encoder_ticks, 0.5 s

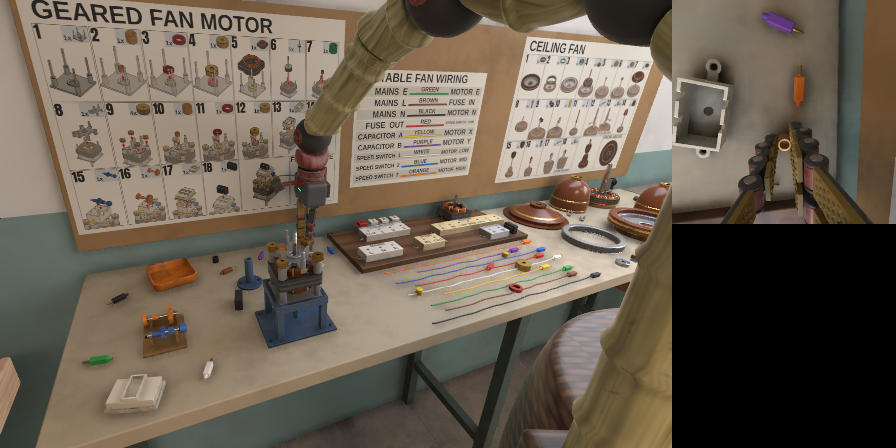R joints -34 53 24 54 -1 42 100, 680 434 27, 9 5 -99, 91 41 10, 12. Torso joints 273. Camera -174 368 459, 91 -1 -41, 1 -100 4
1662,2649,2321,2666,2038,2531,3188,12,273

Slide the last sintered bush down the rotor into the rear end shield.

1629,2497,2356,2792,2035,2539,3186,0,273
